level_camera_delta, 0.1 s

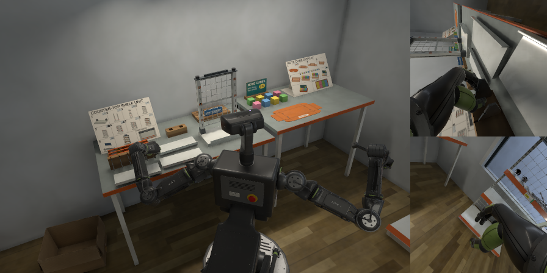R 771 930 1060, 7 100 5, 78 -8 63, 42, tips 15 18 124, 24 75 125, 6 75 125, -10 40 66, -21 39 59. L -403 996 1420, -29 70 65, -92 0 -40, 22, tips 15 -28 124, 24 -65 125, 6 -65 125, -10 -40 67, -22 -39 60. Base. Camera 1798, -4 53 85, 100 7 0

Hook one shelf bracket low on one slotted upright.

R500500500500500500500t500499500m500501500r500500500l500500500 L497509509500500500501t500500500i500500500m500500500r500500500l500500499 B500500500
